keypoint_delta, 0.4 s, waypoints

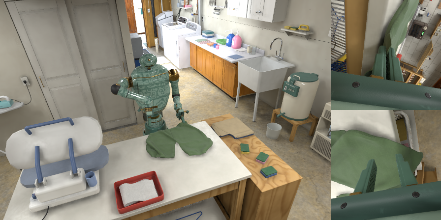R -225 1062 1555, -2 92 -38, -22 37 90, 35. L 86 1140 1664, 21 33 -92, 10 -94 -32, 3. Base. Camera 1162, -4 51 86, 100 8 0

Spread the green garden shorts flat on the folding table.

R496494433505519533505503538 L500500499499503502500495499 B500500500
